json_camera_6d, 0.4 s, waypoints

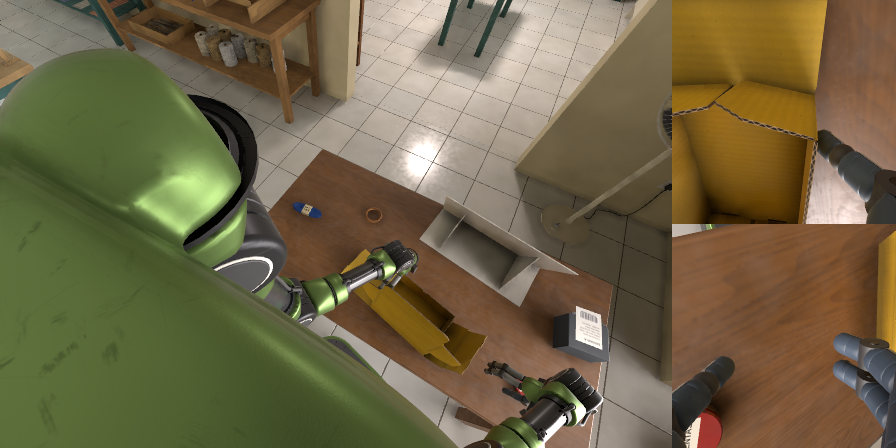R 495 474 853, -41 16 90, -59 -80 -13, 76, tips 0 -47 145, 12 46 147, -12 46 147. L 224 194 999, 0 62 79, 74 -53 42, 107, tips 0 31 146, 12 -94 133, -12 -93 134. Base. Camera 1810, 0 -48 -88
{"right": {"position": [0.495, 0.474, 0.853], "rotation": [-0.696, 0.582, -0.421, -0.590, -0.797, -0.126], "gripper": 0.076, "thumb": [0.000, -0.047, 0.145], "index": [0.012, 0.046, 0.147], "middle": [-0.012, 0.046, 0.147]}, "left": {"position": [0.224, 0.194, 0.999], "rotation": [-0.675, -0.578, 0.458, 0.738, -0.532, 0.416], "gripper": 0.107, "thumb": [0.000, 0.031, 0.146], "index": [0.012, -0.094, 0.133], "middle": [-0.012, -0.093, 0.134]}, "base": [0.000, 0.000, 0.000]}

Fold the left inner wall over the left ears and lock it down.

{"right": {"position": [0.455, 0.425, 0.846], "rotation": [-0.696, 0.581, -0.421, -0.590, -0.798, -0.126], "gripper": 0.076, "thumb": [0.000, -0.047, 0.145], "index": [0.012, 0.046, 0.147], "middle": [-0.012, 0.046, 0.147]}, "left": {"position": [0.223, 0.199, 1.005], "rotation": [-0.676, -0.573, 0.463, 0.736, -0.563, 0.377], "gripper": 0.093, "thumb": [0.000, 0.025, 0.145], "index": [0.012, -0.084, 0.138], "middle": [-0.012, -0.093, 0.134]}, "base": [0.000, 0.000, 0.001]}
